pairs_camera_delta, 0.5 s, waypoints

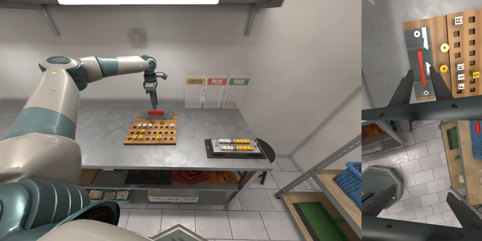R 571 253 183, 0 76 66, 91 27 -31, 128. L -168 -101 795, 1 75 66, 0 66 -75, 40. Base. Head 24 41. Camera 550, 0 -75 -66

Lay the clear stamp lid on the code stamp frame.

R: position x=+0 y=+0 z=+0 rotation rx=+0.0 ry=+0.0 rz=+0.0 | L: position x=+1 y=+39 z=+34 rotation rx=+0.1 ry=+0.0 rz=+0.0 | base forward=+0 left=+0 turn_left=+0.0 | head pan=-0.1 tilt=+0.0
